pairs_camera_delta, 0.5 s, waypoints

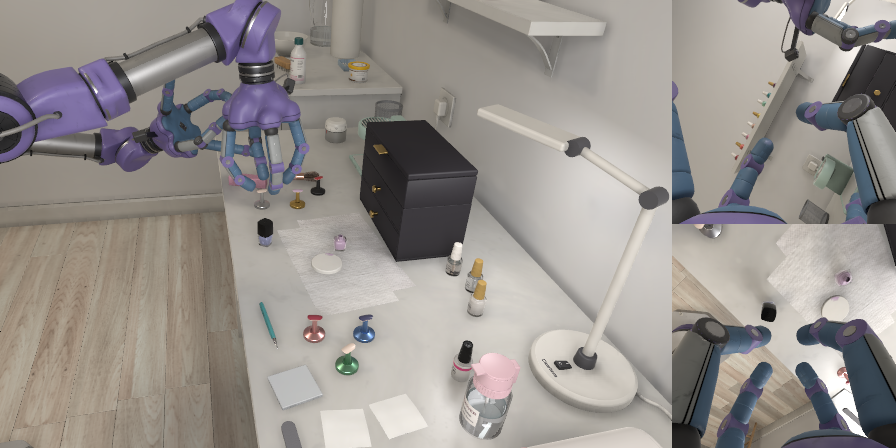R -125 -84 978, 4 88 48, 38 43 -82, 48, tips 0 -33 179, 33 0 179, 0 34 179, -34 0 179. L -237 -241 1122, 89 -26 -38, 0 83 -56, 45, tips 0 33 179, 146 0 158, 0 -33 179, -145 0 159. Camera 608, 6 -85 -53

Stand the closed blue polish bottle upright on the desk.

done
